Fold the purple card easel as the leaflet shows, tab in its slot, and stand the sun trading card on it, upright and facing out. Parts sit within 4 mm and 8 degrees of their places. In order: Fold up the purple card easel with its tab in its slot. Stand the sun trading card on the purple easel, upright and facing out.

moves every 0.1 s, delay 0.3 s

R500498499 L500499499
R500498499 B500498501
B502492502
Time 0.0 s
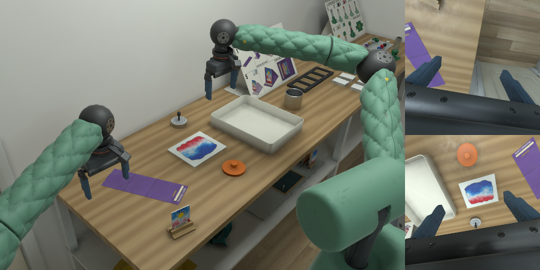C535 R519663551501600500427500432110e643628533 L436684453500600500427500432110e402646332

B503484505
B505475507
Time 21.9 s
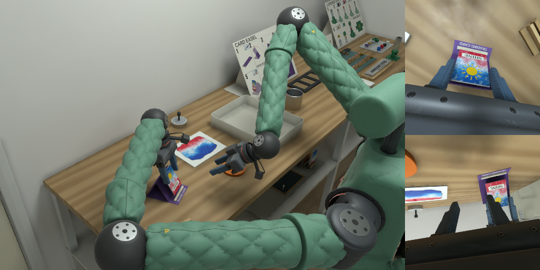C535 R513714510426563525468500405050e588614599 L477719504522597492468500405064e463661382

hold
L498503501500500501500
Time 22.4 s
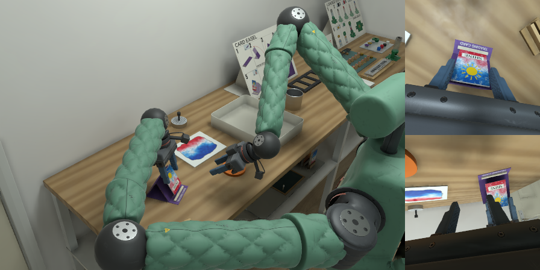C535 R513714511426563525468500405050e588614599 L477718504521597493468500405064e463661382

L499506501
L501504501
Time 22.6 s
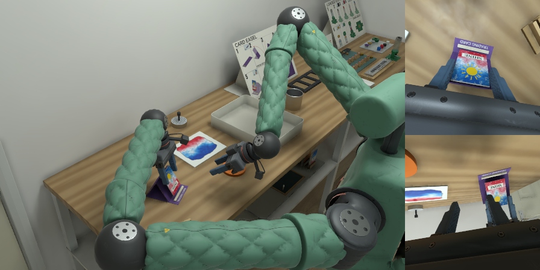C535 R513714511426563525468500405050e588614599 L475721505521598493468500405064e463662383

hold
hold
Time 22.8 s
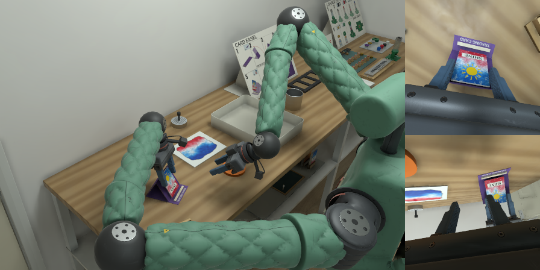C535 R513714511426563525468500405050e588614599 L474723505521598492468500405064e462663383

L501499500
hold
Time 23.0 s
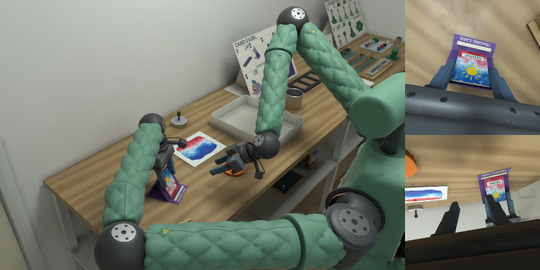C535 R513714511426563525468500405050e588614599 L474724505521598493468500405064e462663383

L501499500500500500520
hold
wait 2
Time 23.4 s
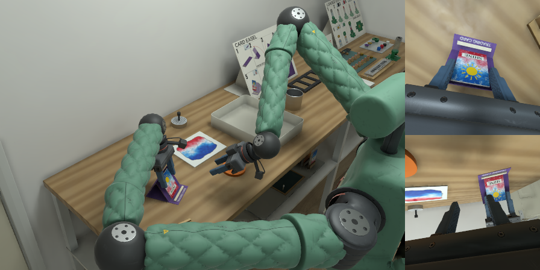C535 R513714511426563525468500405050e588614599 L474724505521598493468500405064e462664383

L502497500
L504489499
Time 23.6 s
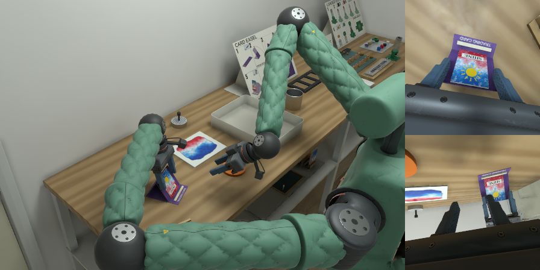C535 R513714511426563525468500405050e588614599 L474724505521597493468500405084e462664383

L507480498
L510472497e502489500
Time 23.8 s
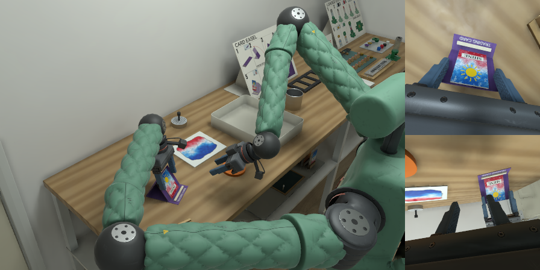C535 R513714511426563525468500405050e588614599 L474724505521598493468500405084e462664383

L512466497e503485500
L514460497
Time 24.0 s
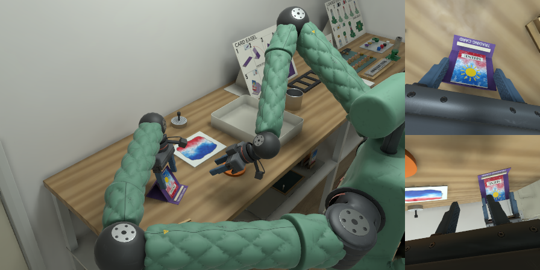C535 R513714511426563525468500405050e588614599 L475722505521598493468500405084e463663383

L515457496
L512465496
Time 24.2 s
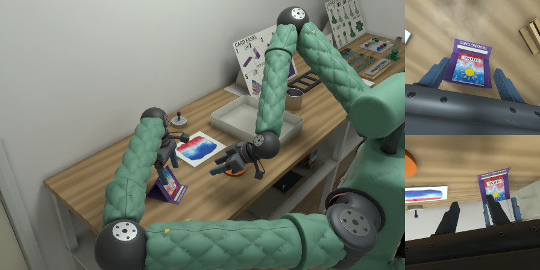C535 R513714511426563525468500405050e588614599 L477714504521598493468500405084e464659382

L509476497
L506487499500500500500
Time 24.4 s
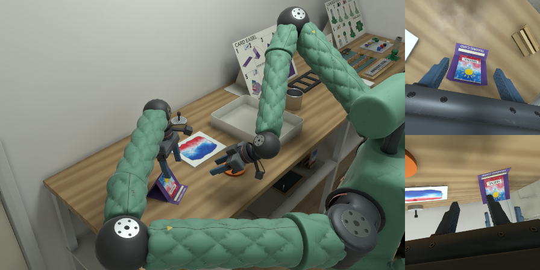C535 R513714511426563525468500405050e588614599 L480707503521598493468500405084e464657381

hold
hold
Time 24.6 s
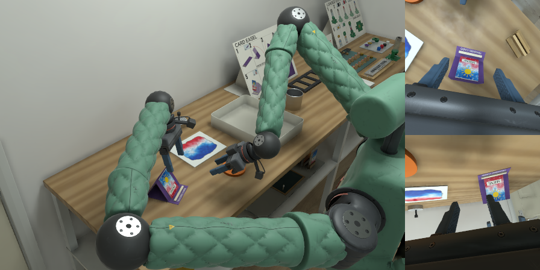C535 R513714511426563525468500405050e588614599 L482700502521598493468500405084e465654381

L501499500
hold
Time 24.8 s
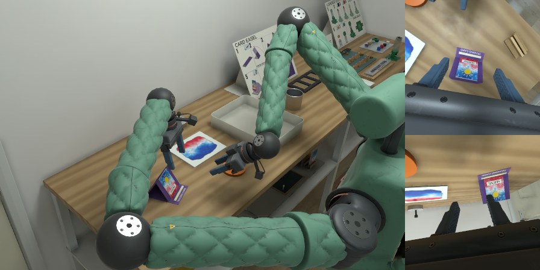C535 R513714511426563525468500405050e588614599 L482699502521598493468500405084e465653380

hold
hold
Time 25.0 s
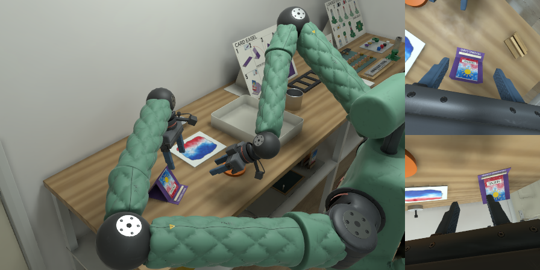C535 R513714511426563525468500405050e588614599 L482699502521598493468500405084e465653381

hold
hold
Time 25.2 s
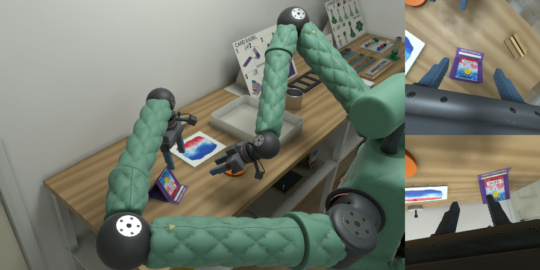C535 R513714511426563525468500405050e588614599 L482699502521598493468500405084e465653380

hold
hold
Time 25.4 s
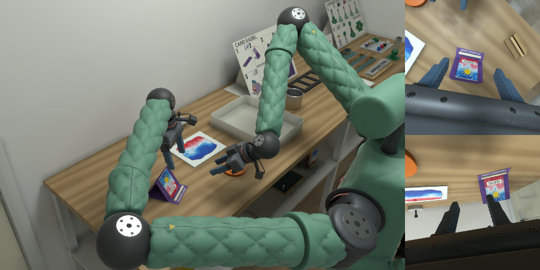C535 R513714511426563525468500405050e588614599 L482699502521598493468500405084e465653380

hold
hold
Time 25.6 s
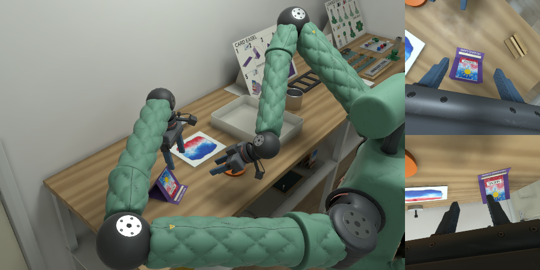C535 R513714511426563525468500405050e588614599 L482699502521598493468500405084e465653380

done
